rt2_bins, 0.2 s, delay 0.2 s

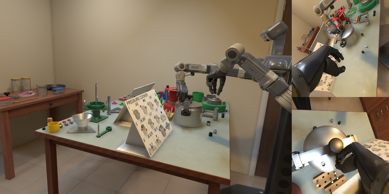R 588 18 175, 20 -28 -94, -55 76 -34, 12, tips 15 29 125, 24 55 126, 6 57 126, -10 40 66, -22 39 59. L 358 352 312, 0 0 -100, -62 79 0, 21, tips 15 -29 124, 24 -65 125, 6 -65 126, -10 -40 66, -22 -39 60. Base. Camera 369 1457 493, 32 -92 -21, -94 -33 4

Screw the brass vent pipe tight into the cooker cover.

0 130 128 128 127 128 51 255 129 129 127 128 128 128 128 127 127 128 128 127 128 128 127 128 128 128 128 128 128 199 128 128 128 128 128 128 128 128 128 128 128 128 128 128 128 128 128 128
